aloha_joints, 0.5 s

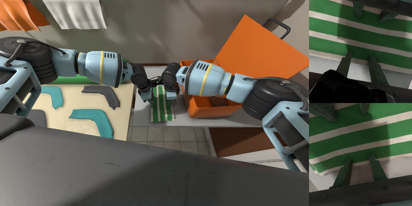R joints 105 9 -98 75 79 -81 -33, 531 -20 799, 1 -6 -100, 98 19 0, 38. L joints 115 28 -114 95 92 -49 -15, 515 76 804, 6 -29 -96, -98 -18 0, 38. Torso joints 414. Base. Head 9 57. Camera 179 11 1307, 53 9 -84, 16 -99 0
[2.009, 0.484, -1.989, 1.651, 1.597, -0.859, -0.253, 0.34, 1.824, 0.152, -1.714, 1.306, 1.386, -1.409, -0.571, 0.35, 0.414, 0.000, 0.000, 0.000, 0.162, 0.999]

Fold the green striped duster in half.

[1.993, 0.474, -1.990, 1.634, 1.590, -0.852, -0.256, 0.35, 1.812, 0.144, -1.722, 1.289, 1.376, -1.403, -0.576, 0.34, 0.414, 0.000, 0.000, 0.000, 0.161, 0.999]
